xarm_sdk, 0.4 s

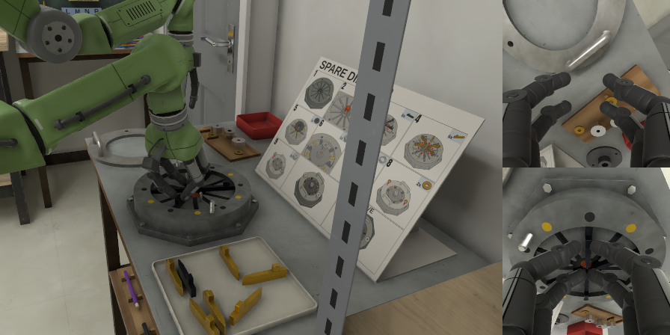R 378 19 75, 17 24 -96, -83 56 0, 8, tips 19 -12 146, 18 12 146, -18 8 145, -18 -8 145. L 438 371 109, 0 0 -100, 52 85 0, 34, tips 18 25 147, 18 -25 147, -18 -25 147, -18 25 147. Base. Camera 257 -685 472, 30 84 -44, 95 -31 6
right.set_servo_cartesian([377.6, 18.5, 75.0, -179.9, 17.0, -124.0])
right.set_gripper_position(53)
right.move_thumb(19.0, -11.6, 145.7)
right.move_index(18.4, 12.3, 146.3)
right.move_middle(-18.4, 8.1, 145.3)
right.move_ring(-18.4, -7.6, 145.4)
left.set_servo_cartesian([437.5, 371.0, 109.3, -179.9, -0.1, 148.7])
left.set_gripper_position(229)
left.move_thumb(18.1, 25.1, 146.8)
left.move_index(18.4, -24.8, 146.7)
left.move_middle(-18.4, -25.0, 146.7)
left.move_ring(-18.4, 24.7, 146.7)
base.move(0.0, 0.0, 0.0)

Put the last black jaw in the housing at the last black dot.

right.set_servo_cartesian([367.1, -62.0, 75.1, -184.9, 14.5, -107.0])
right.set_gripper_position(77)
right.move_thumb(19.0, -13.5, 146.7)
right.move_index(18.4, 15.1, 146.9)
right.move_middle(-18.4, 13.7, 146.4)
right.move_ring(-18.4, -13.3, 146.4)
left.set_servo_cartesian([437.1, 370.8, 109.6, -179.9, -0.1, 148.7])
left.set_gripper_position(227)
left.move_thumb(18.1, 25.2, 146.8)
left.move_index(18.4, -24.9, 147.0)
left.move_middle(-18.4, -25.7, 146.4)
left.move_ring(-18.4, 24.6, 146.4)
base.move(0.2, 0.1, 0.0)
